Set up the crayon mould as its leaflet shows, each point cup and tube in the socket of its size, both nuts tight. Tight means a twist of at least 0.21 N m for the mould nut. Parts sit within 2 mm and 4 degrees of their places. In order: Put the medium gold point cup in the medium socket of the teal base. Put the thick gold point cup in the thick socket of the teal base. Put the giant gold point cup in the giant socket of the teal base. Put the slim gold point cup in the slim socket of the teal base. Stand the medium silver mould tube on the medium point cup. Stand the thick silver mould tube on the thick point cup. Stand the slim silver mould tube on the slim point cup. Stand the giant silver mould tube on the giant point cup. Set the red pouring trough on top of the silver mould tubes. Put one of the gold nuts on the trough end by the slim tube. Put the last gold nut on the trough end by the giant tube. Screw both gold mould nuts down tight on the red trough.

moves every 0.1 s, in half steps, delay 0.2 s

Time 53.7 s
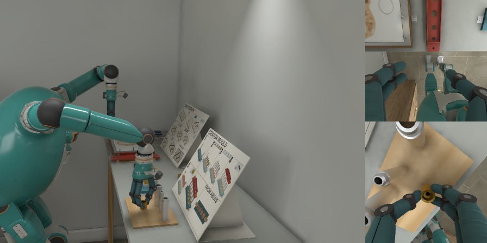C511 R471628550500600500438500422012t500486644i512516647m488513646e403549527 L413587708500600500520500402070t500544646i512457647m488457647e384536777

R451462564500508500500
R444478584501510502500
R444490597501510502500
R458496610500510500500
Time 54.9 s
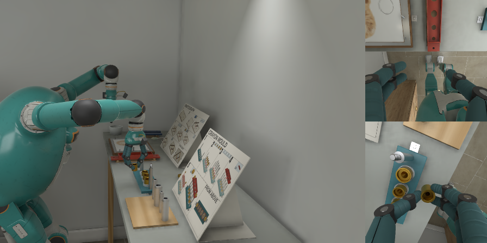C511 R456616613499600500422499438012t500486644i512516647m488513646e425550542 L413587708500600500520500402070t500544646i512457647m488457647e384536777

R515516618500510500500
R511532599502510499500
R510542575502508499500
R505546543502506499500
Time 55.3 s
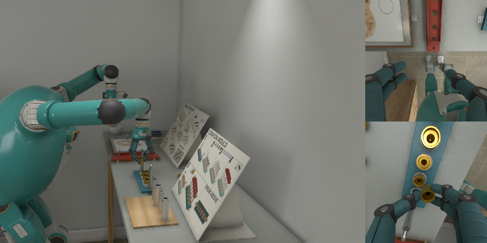C511 R460618640499600499417499444012t500486644i512516647m488513646e441553564 L413588708500600500520500402070t500544646i512457647m488457647e384535777

R502538520502504499500
R501522506
Ri500475488
hold
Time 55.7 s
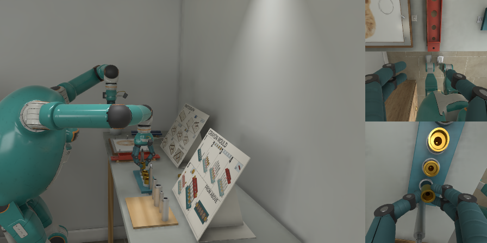C511 R461627648499600500415500447012t500486644i512516647m488513646e445559575 L413587708500600500520500402070t500544646i512457647m488457647e384535777

hold
R500500500497500502500
R503502501493500504500
R504502503490500503500
R502502503490500503500
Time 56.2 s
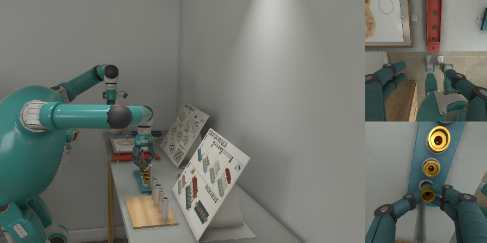C511 R461627648498600499415498447012t500486644i512516647m488513646e446559575 L413587708500600500520500402070t500544646i512457647m488457647e384535777

R501500502
hold
hold
hold
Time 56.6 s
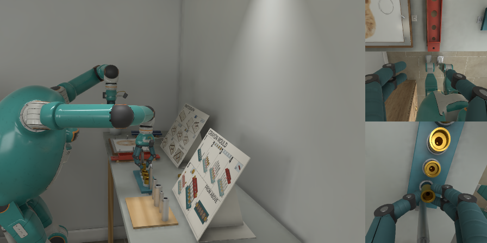C511 R461628648497600494415494448012t500486644i512516647m488513646e447559579 L413587708500600500520500402070t500544646i512457647m488457647e384535777

hold
R499504503
R499508503
R500510500
R500510500
R500510500
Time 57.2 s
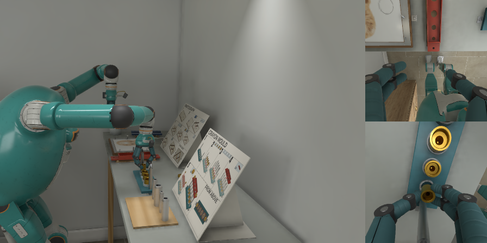C511 R461629649497600494415494447012t500486644i512516647m488513646e447560580 L413587708500600500520500402070t500544646i512457647m488457647e384535777

R500510500
R500510500
R500510500t500525487
R500512500
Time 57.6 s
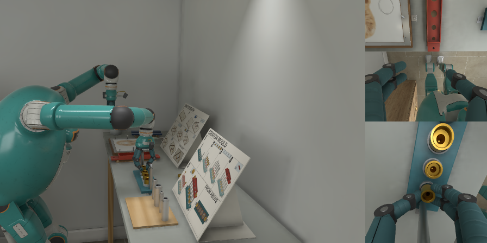C511 R461631649497600494415494447012t500486644i512516647m488513646e447561580 L413587708500600500520500402070t500544646i512457647m488457647e384535777

R500510500e502498503
hold
hold
hold
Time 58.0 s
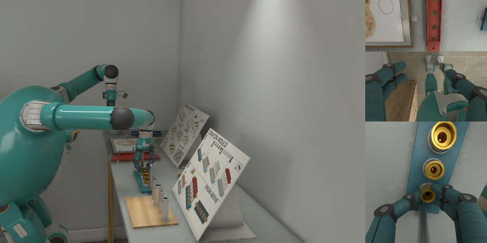C511 R461633648497600494415494447012t500486644i512516646m488513645e447561580 L413587708500600500520500402070t500544646i512457647m488457647e384535777

R500506500
Rt500519491i500481492m500485494
Rt500507498i500493498m500495499
R500504500t500499500i500501500m500501500
R500502500t500498500i500502500m500502500
